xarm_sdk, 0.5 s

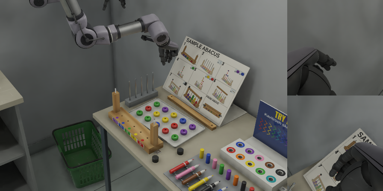R 520 -193 212, 1 1 -100, 78 62 1, 18, tips 15 30 124, 22 63 125, 5 64 125, -11 40 66, -27 37 59. L 425 338 315, 0 0 -100, -100 0 0, 96, tips 15 12 123, 26 -105 124, 5 -106 125, -16 -106 122, -40 -102 103. Base. Camera -143 -1648 1073, 29 78 -55, 93 -36 0
right.set_servo_cartesian([519.9, -192.7, 211.6, 179.3, -0.1, 128.5])
right.set_gripper_position(162)
right.move_thumb(15.1, 30.0, 124.2)
right.move_index(21.9, 63.2, 125.3)
right.move_middle(5.0, 63.6, 125.4)
right.move_ring(-11.3, 39.9, 66.1)
right.move_little(-27.0, 37.5, 59.5)
left.set_servo_cartesian([425.2, 337.6, 315.1, 180.0, 0.0, -90.0])
left.set_gripper_position(850)
left.move_thumb(15.0, 12.0, 123.1)
left.move_index(25.9, -105.4, 124.4)
left.move_middle(5.0, -106.2, 125.3)
left.move_ring(-16.1, -106.3, 121.7)
left.move_little(-39.7, -102.0, 103.2)
base.move(0.0, 0.0, 0.0)

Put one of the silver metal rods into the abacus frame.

right.set_servo_cartesian([478.9, -161.8, 176.3, 179.1, -0.1, 147.4])
right.set_gripper_position(164)
right.move_thumb(15.3, 30.5, 124.3)
right.move_index(21.8, 63.3, 125.2)
right.move_middle(5.0, 63.9, 125.3)
right.move_ring(-11.3, 40.3, 66.2)
right.move_little(-27.0, 37.5, 59.7)
left.set_servo_cartesian([425.3, 337.5, 315.1, 180.0, 0.0, -90.0])
base.move(0.0, 0.1, 0.0)
